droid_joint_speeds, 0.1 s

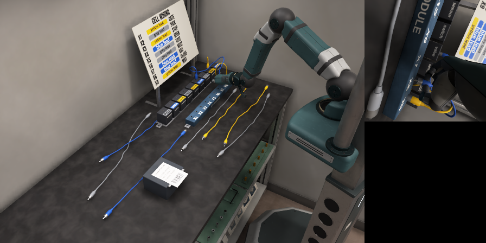R joints 2 59 106 -54 -73, 704 -55 54, 65 -60 -46, 68 74 0, 0, tips 14 37 105, 20 59 107, 6 45 63. Torso joints 730. Base. Camera -352 1096 1027, 59 -50 -63, -64 -77 0

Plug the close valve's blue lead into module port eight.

[0.00, -0.02, 0.10, -0.08, 0.00, 1.00, 0.000, 0.000, 0.000, 0.000, 0.000, 0.000, 0.000, 0.000, 0.000, 0.000, 0.000, 0.000, 0.00]
